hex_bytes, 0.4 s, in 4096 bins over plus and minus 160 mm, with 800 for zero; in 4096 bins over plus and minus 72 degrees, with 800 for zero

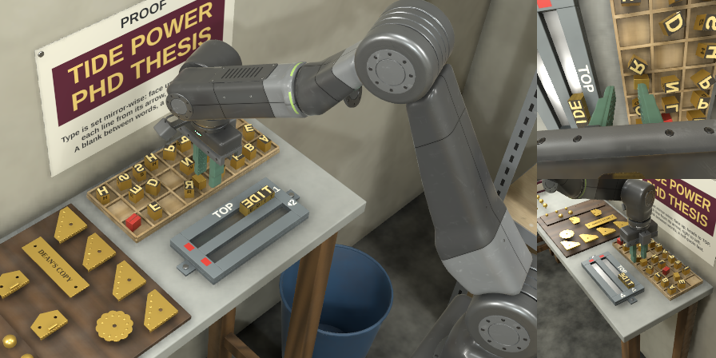R -16 1093 1073, 0 100 -1, -68 1 74, 28. Camera 1149, 6 71 70, 100 -8 0

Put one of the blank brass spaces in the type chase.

8318CB8287FE7FB815BEC
